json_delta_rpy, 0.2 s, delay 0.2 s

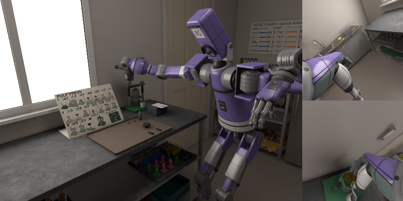R 316 -768 223, 0 -1 -100, -60 -80 1, 16, tips 2 31 122, 23 63 125, 9 60 124, -10 43 56. L 328 453 322, 0 0 -100, -100 -9 0, 96, tips 15 12 123, 21 -106 124, 4 -106 125, -13 -107 122. Base. Camera 980 881 611, -44 -85 -29, -88 47 -3

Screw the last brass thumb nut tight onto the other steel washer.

{"right": {"position": {"x": -0.1, "y": -1.1, "z": 0.5}, "rotation": {"roll": -0.1, "pitch": 0.1, "yaw": 19.6}, "grip": 0.30, "thumb": {"thumb_x": 4.9, "thumb_y": -6.8, "thumb_z": 1.7}, "index": {"index_x": 0.0, "index_y": 7.3, "index_z": 0.8}, "middle": {"middle_x": -0.9, "middle_y": 7.9, "middle_z": 0.9}, "ring": {"ring_x": 0.0, "ring_y": -1.0, "ring_z": 4.1}}, "base": {"forward": 0.2, "left": -0.1, "turn_left": 0.0}}
